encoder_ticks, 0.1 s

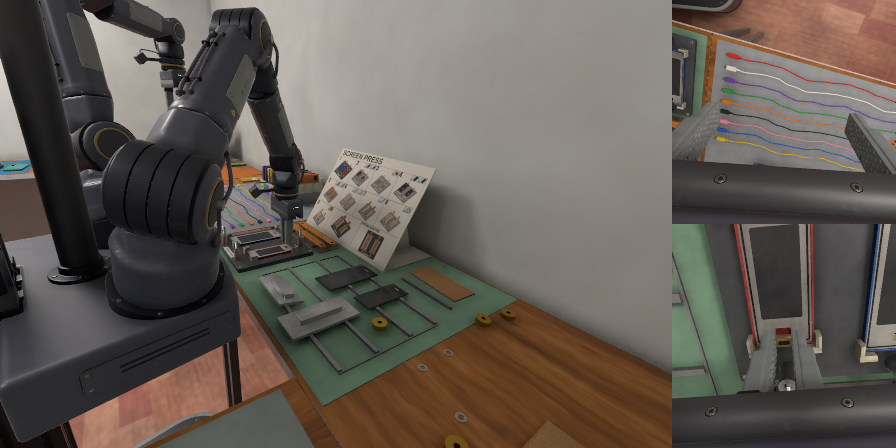R joints -48 64 -21 90 5 39 42, 433 68 46, 0 0 -100, 17 98 0, 13. L joints 15 -1 -16 85 -17 85 -32, 321 482 365, 0 0 -100, 0 100 0, 110. Torso joints 562. Base. Camera -60 -624 408, 66 66 -35, 72 -69 4
1505,2779,1808,3075,2101,2496,2529,13,2220,2037,1860,3014,1851,3019,1686,110,562,0,0,2048

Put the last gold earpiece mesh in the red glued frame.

1507,2783,1809,3076,2101,2490,2529,11,2220,2038,1860,3013,1851,3020,1686,110,562,0,0,2048
